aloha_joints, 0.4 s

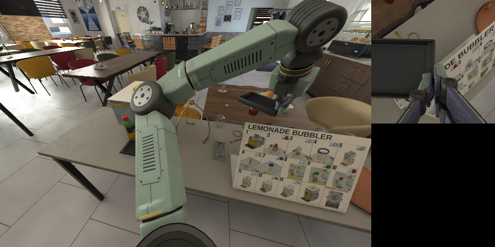R joints -9 112 57 101 78 94 -38, 548 -395 360, 22 -42 -88, -89 -46 0, 2. Torso joints 596. Base. Camera 241 -14 578, 77 -13 -62, -16 -99 0
[-0.157, 1.955, 0.992, 1.765, 1.358, 1.636, -0.668, 0.02, 0.596, 0.000, 0.000, 0.000]

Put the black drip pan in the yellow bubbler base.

[-0.366, 1.922, 0.887, 1.952, 1.326, 1.657, -0.772, 0.00, 0.596, 0.000, 0.000, 0.000]
